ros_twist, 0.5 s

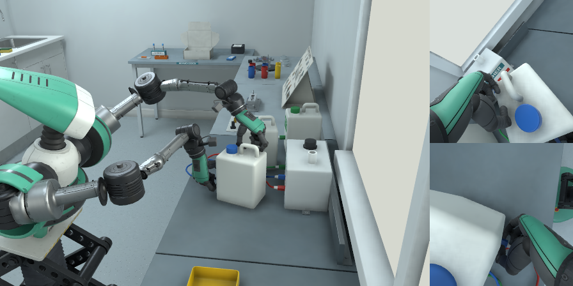R 570 217 897, 58 55 -60, -21 -61 -76, 2, tips 14 35 106, 18 58 108, 7 46 62, -10 44 56, -22 42 51. L 674 216 1016, -3 1 -100, -94 33 3, 17, tips 17 -24 106, 17 -69 107, 6 -43 74, -10 -40 66, -21 -39 59. Base. Camera 746 -1003 1600, -14 90 -41, 99 15 -2

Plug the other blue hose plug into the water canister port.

right_twist: {linear: {x: -0.010, y: 0.003, z: -0.001}, angular: {x: 0.00, y: -0.02, z: 0.01}}
right_gripper: {position: 0.000}
right_thumb: {thumb_x: -0.001, thumb_y: 0.001, thumb_z: -0.003}
right_index: {index_x: 0.000, index_y: 0.000, index_z: 0.000}
right_middle: {middle_x: 0.000, middle_y: 0.000, middle_z: 0.000}
right_ring: {ring_x: 0.000, ring_y: 0.000, ring_z: 0.000}
right_little: {little_x: 0.000, little_y: 0.000, little_z: 0.000}
left_twist: {linear: {x: 0.000, y: 0.000, z: 0.000}, angular: {x: 0.00, y: 0.00, z: 0.00}}
left_gripper: {position: 0.017}
left_thumb: {thumb_x: 0.000, thumb_y: 0.000, thumb_z: 0.000}
left_index: {index_x: -0.002, index_y: -0.005, index_z: 0.003}
left_middle: {middle_x: 0.000, middle_y: 0.000, middle_z: 0.000}
left_ring: {ring_x: 0.000, ring_y: 0.000, ring_z: 0.000}
left_little: {little_x: 0.000, little_y: 0.000, little_z: 0.000}
cmd_vel: {linear: {x: 0.000, y: 0.000}, angular: {z: 0.000}}
